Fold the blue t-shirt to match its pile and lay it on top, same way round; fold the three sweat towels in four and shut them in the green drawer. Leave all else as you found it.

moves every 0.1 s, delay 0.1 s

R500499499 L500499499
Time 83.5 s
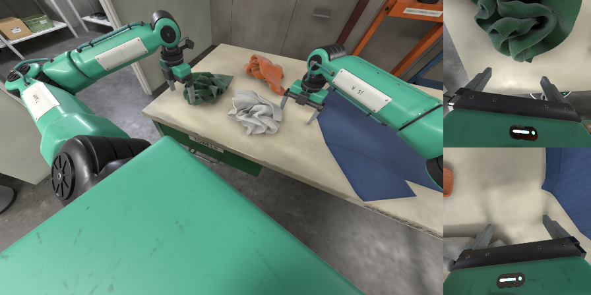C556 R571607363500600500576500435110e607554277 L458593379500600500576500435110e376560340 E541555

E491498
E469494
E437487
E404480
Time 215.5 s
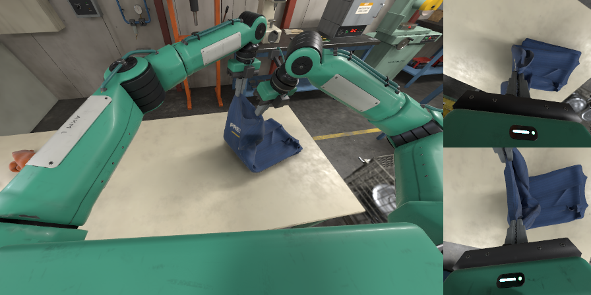C552 R529585357477594525589511544002e624567316 L514585388491599495589510544003e448544331 E497552

hold
R502500492
R505501486
R506501484
R506502483
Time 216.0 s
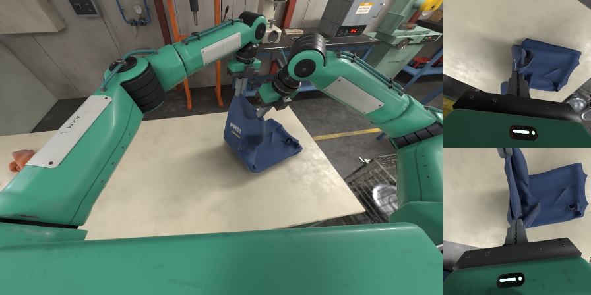C552 R531585354477594525589510544002e626568314 L514585388491599495589510544003e448544331 E497552

R506502483
R506502483
R507502482
R508502481
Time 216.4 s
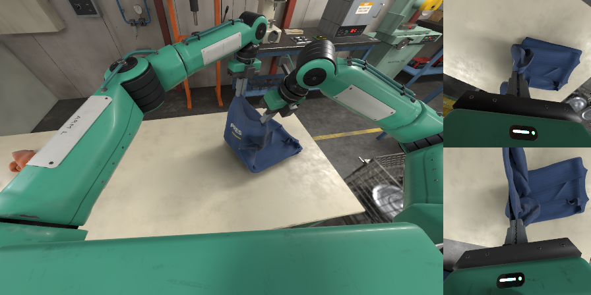C552 R534586347476593526589511544002e631568309 L515585387491599494589510544003e448545331 E497552

R507502480
R507502480
R505502485
hold
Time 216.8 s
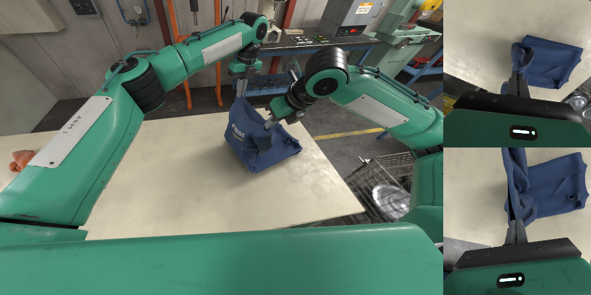C552 R536587342475593528589511544002e634569306 L516585386492599493590510543003e449545331 E497552

hold
hold
R501500491
hold
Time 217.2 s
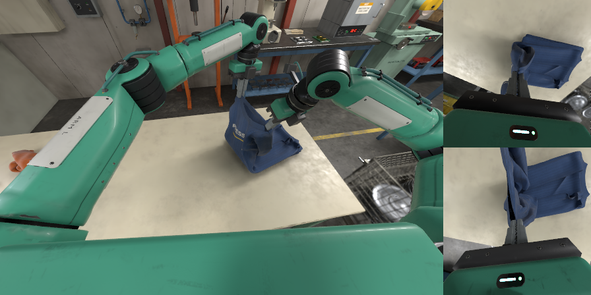C552 R537587342475593528589511544002e634569305 L516585386492599493590510543003e449545331 E497552

hold
hold
R490502497497499497500 L485503503504499501500e486498501
R478504502497499496500 L477507499504499500500
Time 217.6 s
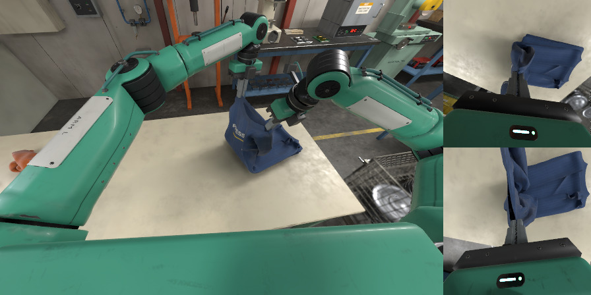C552 R536587342475593528589511544002e634569305 L516585386492599493590510543003e448545331 E497552

R471505505498500496500 L473508497504499499500
R471505506499500496500 L476509494503499498500
R473505506500500497500e474499522 L479509491502500498500
R474507504501500498500 L481510490502500498500
